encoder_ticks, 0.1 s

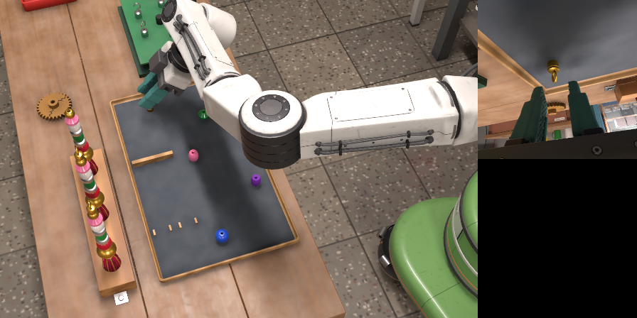R joints 15 86 97 81 -47 -77 -86, 763 -495 51, 61 -21 -77, 32 95 0, 28. Torso joints 387. Base. Camera 996 369 1095, -26 -50 -83, -89 46 0
2219,3029,3152,2975,1514,1176,1074,28,387,0,0,2048

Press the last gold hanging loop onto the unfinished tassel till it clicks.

2223,3010,3159,2963,1532,1187,1072,28,387,0,0,2048
